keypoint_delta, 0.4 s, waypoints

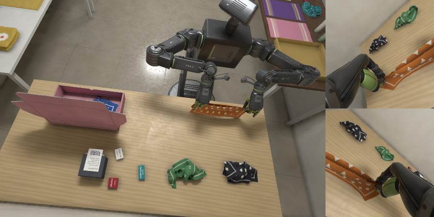R 318 916 469, -1 100 1, -10 1 -100, 0, tips 16 35 124, 21 48 125, 5 46 125, -12 47 122, -28 88 109. L 585 918 446, 1 100 1, 9 -1 100, 0, tips 16 -30 123, 21 -44 123, 6 -43 123, -12 -47 122, -28 -88 110. Base. Camera 1082, 9 90 42, 100 -10 0

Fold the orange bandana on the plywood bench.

R500504503t502531485i498482491m500491495r500500500l500501500 L500504503t502475490i498513493m499505497r500500500l500499500 B500500500
